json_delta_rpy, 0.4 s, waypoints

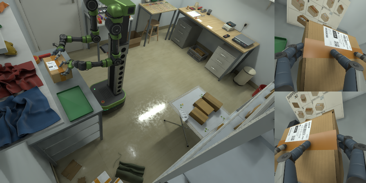R 549 -138 198, 75 35 -56, 15 -91 -38, 71, tips 0 -35 144, 12 51 146, -12 56 146. L 544 47 198, 77 -32 -55, -12 -92 37, 72, tips 0 36 145, 12 -50 146, -12 -56 146. Base. Camera 716 1268 1333, -46 -43 -77, -80 57 16

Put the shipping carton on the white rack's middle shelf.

{"right": {"position": {"x": 5.9, "y": 14.7, "z": 102.8}, "rotation": {"roll": 0.3, "pitch": -0.2, "yaw": 0.5}, "grip": 0.41, "thumb": {"thumb_x": 0.0, "thumb_y": 0.6, "thumb_z": -0.1}, "index": {"index_x": 0.0, "index_y": -15.9, "index_z": -0.8}, "middle": {"middle_x": 0.0, "middle_y": -16.8, "middle_z": 0.2}}, "left": {"position": {"x": 5.9, "y": 6.7, "z": 103.0}, "rotation": {"roll": -0.2, "pitch": -0.1, "yaw": -0.6}, "grip": 0.40, "thumb": {"thumb_x": 0.0, "thumb_y": -3.5, "thumb_z": -0.4}, "index": {"index_x": 0.0, "index_y": 16.7, "index_z": 0.0}, "middle": {"middle_x": 0.0, "middle_y": 18.6, "middle_z": 0.0}}, "base": {"forward": -0.1, "left": 0.0, "turn_left": 0.0}}
